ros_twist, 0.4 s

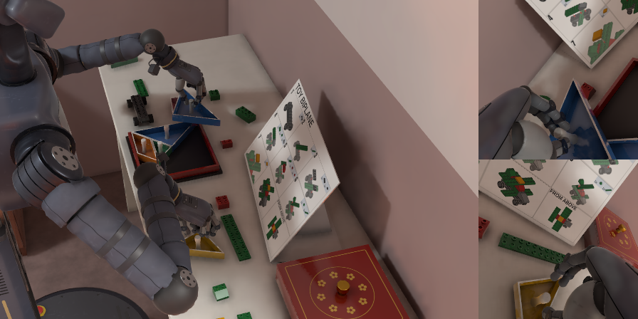R 384 -132 74, 0 0 -100, 94 -34 0, 36, tips 15 22 124, 24 72 126, 6 72 126, -10 40 66, -21 39 59. L 501 334 118, 0 0 -100, -92 38 0, 6, tips 15 -35 124, 24 -56 125, 6 -57 125, -10 -42 56, -22 -42 51. Camera 108 -1206 1304, 25 70 -67, 94 -33 1

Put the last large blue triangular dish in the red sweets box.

right_twist: {linear: {x: 0.000, y: 0.000, z: 0.000}, angular: {x: 0.00, y: 0.00, z: 0.00}}
right_gripper: {position: 0.036}
right_thumb: {thumb_x: 0.000, thumb_y: 0.000, thumb_z: 0.000}
right_index: {index_x: 0.000, index_y: 0.000, index_z: 0.000}
right_middle: {middle_x: 0.000, middle_y: 0.000, middle_z: 0.000}
right_ring: {ring_x: 0.000, ring_y: 0.000, ring_z: 0.000}
right_little: {little_x: 0.000, little_y: 0.000, little_z: 0.000}
left_twist: {linear: {x: -0.029, y: -0.187, z: -0.040}, angular: {x: 0.00, y: 0.01, z: -0.67}}
left_gripper: {position: 0.000}
left_thumb: {thumb_x: 0.000, thumb_y: 0.000, thumb_z: 0.000}
left_index: {index_x: 0.000, index_y: 0.000, index_z: 0.000}
left_middle: {middle_x: 0.000, middle_y: 0.000, middle_z: 0.000}
left_ring: {ring_x: 0.000, ring_y: 0.000, ring_z: 0.000}
left_little: {little_x: 0.000, little_y: 0.000, little_z: 0.000}
